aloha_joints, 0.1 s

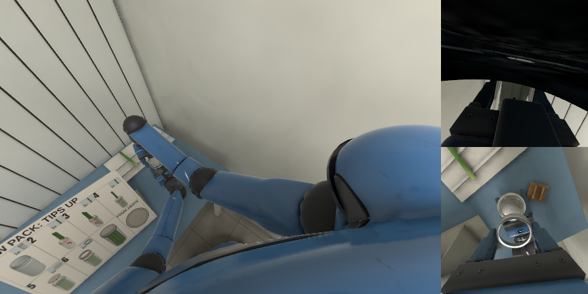R joints -30 43 65 0 -108 -157, 593 74 178, 0 0 -100, 12 -99 0, 71. L joints -28 13 59 -96 -42 -73, 650 83 56, 95 25 -17, -26 97 0, 69. Torso joints 753. Base. Camera 98 -30 830, 54 -24 -80, -41 -91 0
[-0.487, 0.221, 1.025, -1.670, -0.739, -1.279, 0.74, -0.515, 0.757, 1.127, -0.002, -1.884, -2.745, 0.76, 0.753, 0.000, 0.000, 0.000]

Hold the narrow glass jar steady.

[-0.488, 0.222, 1.024, -1.670, -0.740, -1.280, 0.57, -0.515, 0.732, 1.139, -0.035, -1.781, -2.753, 0.61, 0.753, 0.000, 0.000, 0.000]
